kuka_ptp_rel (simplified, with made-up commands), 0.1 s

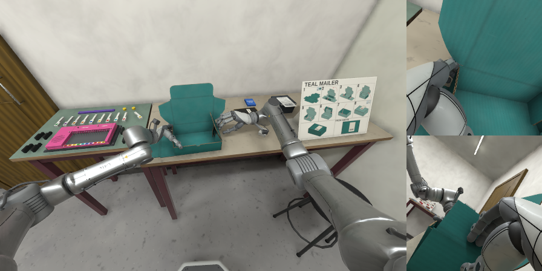R joints 48 26 -6 54 117 -93 -79, 694 -127 938, -8 79 -61, -6 61 79, 33, tips 14 24 134, 24 72 134, 6 75 134, -12 78 131. L joints 37 47 -52 111 31 -44 114, 674 83 914, 10 -82 -56, -93 -27 23, 104, tips 6 40 114, 24 -143 111, 6 -143 112, -11 -143 108. Torso joints 720. Base. Camera 138 -5 1424, 73 -3 -69, -5 -100 0

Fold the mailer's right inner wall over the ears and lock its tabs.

R: PTP_REL {A1 0.29, A2 0.81, A3 -2.04, A4 2.51, A5 -1.92, A6 1.16, A7 1.89}
R: GRIP(41.2)
R: SET_index({index_x 0.7, index_y 1.2, index_z 0.1})
L: PTP_REL {A1 0.04, A2 -0.03, A3 -0.02, A4 -0.01, A5 0.00, A6 -0.05, A7 0.01}
